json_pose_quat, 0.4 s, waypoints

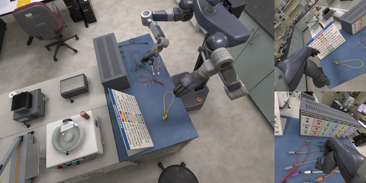R 475 10 979, 12 22 -97, 87 -50 0, 11, tips 17 29 107, 18 65 108, 6 43 74, -10 40 66, -21 39 60. L 377 434 1260, 0 0 -100, -100 0 0, 96, tips 15 12 123, 21 -106 124, 4 -106 125, -13 -107 122, -28 -104 102. Base. Camera 642 760 1994, -2 -47 -88, -96 27 -12
{"right": {"position": [0.475, 0.010, 0.979], "rotation": [0.067, -0.858, -0.496, -0.111], "gripper": 0.011, "thumb": [0.017, 0.029, 0.107], "index": [0.018, 0.065, 0.108], "middle": [0.006, 0.043, 0.074], "ring": [-0.010, 0.040, 0.066], "little": [-0.021, 0.039, 0.060]}, "left": {"position": [0.377, 0.434, 1.260], "rotation": [0.002, 0.707, -0.707, 0.000], "gripper": 0.096, "thumb": [0.015, 0.012, 0.123], "index": [0.021, -0.106, 0.124], "middle": [0.004, -0.106, 0.125], "ring": [-0.013, -0.107, 0.122], "little": [-0.028, -0.104, 0.102]}, "base": [0.000, 0.000, 0.000]}

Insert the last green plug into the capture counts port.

{"right": {"position": [0.604, 0.016, 0.901], "rotation": [0.066, -0.854, -0.505, -0.111], "thumb": [0.017, 0.028, 0.107], "middle": [0.006, 0.044, 0.074], "little": [-0.021, 0.039, 0.059]}, "left": {"position": [0.377, 0.433, 1.260], "rotation": [0.002, 0.707, -0.707, 0.001]}}
